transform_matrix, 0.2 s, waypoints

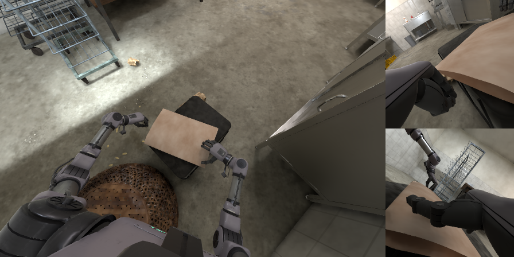R 405 0 321, 21 58 -78, 27 74 62, 35, tips 99 30 87, 24 81 125, 5 80 125, -13 77 121, -31 61 110. L 422 440 302, 2 -20 -98, -84 52 -12, 0, tips 14 -43 122, 21 -52 126, 5 -51 126, -11 -50 121, -29 -52 109. Base. Head 20 69. Camera 213 19 1117, 34 13 -93, 34 -94 0
right matrix: -0.939 0.268 0.214 0.405 0.343 0.736 0.584 0.000 -0.001 0.622 -0.783 0.321; gripper: 0.035; thumb: 0.099 0.030 0.087; index: 0.024 0.081 0.125; middle: 0.005 0.080 0.125; ring: -0.013 0.077 0.121; little: -0.031 0.061 0.110
left matrix: -0.536 -0.844 0.023 0.422 -0.830 0.522 -0.196 0.440 0.153 -0.124 -0.980 0.302; gripper: 0.000; thumb: 0.014 -0.043 0.122; index: 0.021 -0.052 0.126; middle: 0.005 -0.051 0.126; ring: -0.011 -0.050 0.121; little: -0.029 -0.052 0.109
base: 0.000 0.000 0.000
head: 0.352 1.198

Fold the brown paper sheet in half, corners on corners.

right matrix: -0.939 0.268 0.214 0.405 0.343 0.736 0.584 0.000 0.000 0.622 -0.783 0.321; middle: 0.005 0.081 0.125; ring: -0.014 0.077 0.122
left matrix: -0.460 -0.888 -0.004 0.420 -0.843 0.438 -0.311 0.437 0.278 -0.140 -0.950 0.282; thumb: 0.015 -0.044 0.122; index: 0.021 -0.051 0.125; middle: 0.005 -0.049 0.125
head: 0.350 1.198
